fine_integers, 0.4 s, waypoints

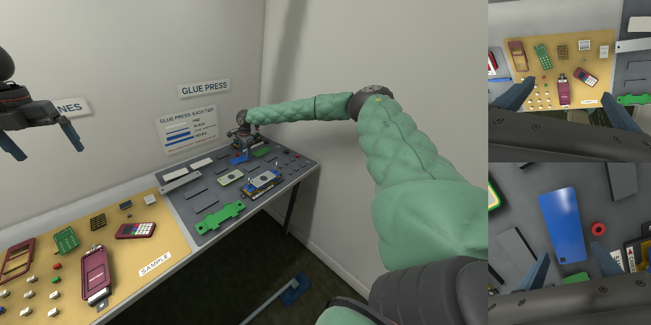R 878 -339 42, 0 0 -100, 99 15 0, 69. L 677 300 322, 0 0 -100, 0 -100 0, 110. Base. Camera 144 -33 551, 75 -31 -59, -38 -92 0
87796,-33946,4227,20476,23815,-66,6865,67679,29969,32189,-31407,-3,29,11000,0,0,0

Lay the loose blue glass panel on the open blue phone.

87782,-33939,1903,20468,23815,-63,6865,67692,29966,32185,-31408,-2,12,11000,1,-2,-6
